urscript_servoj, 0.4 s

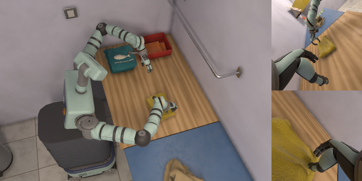R joints 105 56 -86 94 82 -67 81, 655 -117 834, 0 0 -100, 99 17 0, 30, tips 13 16 104, 18 59 105, 4 58 105. L joints 117 81 -84 105 135 -65 -4, 555 175 971, 6 3 -100, -41 91 1, 59, tips 12 -3 105, 18 -75 105, 3 -75 105. Torso joints 120. Base. Camera 249 -884 2265, 12 56 -82, 98 -22 0
servoj([1.8296, 0.9826, -1.5074, 1.6430, 1.4330, -1.1665, 1.4184]) # right
rq_move(160) # right
set_thumb([0.013, 0.016, 0.104]) # right
set_index([0.018, 0.059, 0.105]) # right
set_middle([0.004, 0.058, 0.105]) # right
servoj([2.0353, 1.4186, -1.4618, 1.8279, 2.3633, -1.1300, -0.0628]) # left
rq_move(67) # left
set_thumb([0.012, -0.003, 0.105]) # left
set_index([0.018, -0.075, 0.105]) # left
set_middle([0.003, -0.075, 0.105]) # left
set_torso([0.120])
set_base([0.000, 0.000, 0.0000])

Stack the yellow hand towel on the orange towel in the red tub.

servoj([1.8534, 0.9875, -1.4975, 1.6364, 1.4707, -1.1863, 1.4022]) # right
rq_move(123) # right
set_thumb([0.013, 0.011, 0.104]) # right
set_index([0.018, 0.066, 0.105]) # right
set_middle([0.004, 0.066, 0.105]) # right
rq_move(65) # left
set_index([0.018, -0.074, 0.105]) # left
set_base([0.000, 0.000, -0.0003])
